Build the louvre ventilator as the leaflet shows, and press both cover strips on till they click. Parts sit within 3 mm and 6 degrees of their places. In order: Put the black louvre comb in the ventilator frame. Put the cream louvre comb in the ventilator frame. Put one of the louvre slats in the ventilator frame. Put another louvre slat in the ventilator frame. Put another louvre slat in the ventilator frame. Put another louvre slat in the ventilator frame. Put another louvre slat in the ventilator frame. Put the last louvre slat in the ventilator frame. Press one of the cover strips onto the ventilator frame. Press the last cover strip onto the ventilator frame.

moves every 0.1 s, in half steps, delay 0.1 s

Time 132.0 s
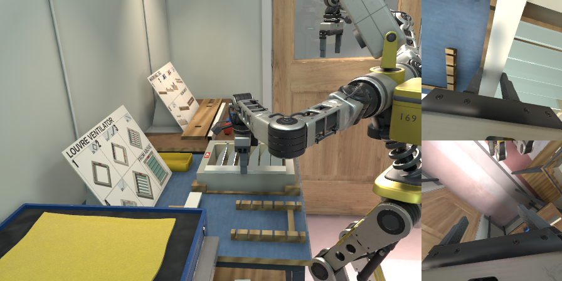C521 R616566660500600500429500430110e682539656 L513631533500600500515500599038e533578463

hold
L501494503500500500514
L501494503500500500509
hold
hold
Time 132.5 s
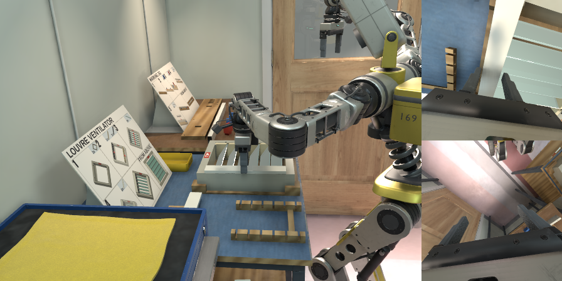C521 R616565660500600500429500430110e682539656 L513630533500600501516499599047e533578463

L499484497498498499500
L497450497498496499500
L490440492500488500500
L476460483500474500500
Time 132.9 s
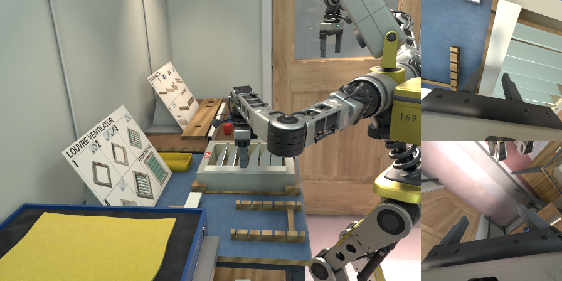C521 R616566660500600500429500430110e682539656 L513624533500600500513500599047e533578464

L465484478500464500500
L462498476500460500500
L464504475500460500500
L464506475500462500500
